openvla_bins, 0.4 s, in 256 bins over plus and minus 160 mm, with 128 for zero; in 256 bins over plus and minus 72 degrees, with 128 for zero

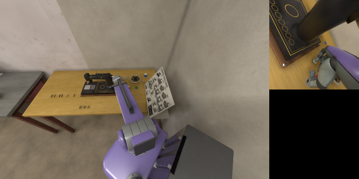R -144 -16 1053, 29 66 70, -34 -61 72, 14, tips 17 24 104, 17 71 106, 7 36 86, -9 32 78, -18 32 70. Base. Head -55 52. Camera 1669, 0 -61 -79

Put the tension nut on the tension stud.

135 113 166 137 118 153 40 128 128 128 128 128 128 128 128 128 128 128 128 128 128 128 128 128 128 128 128
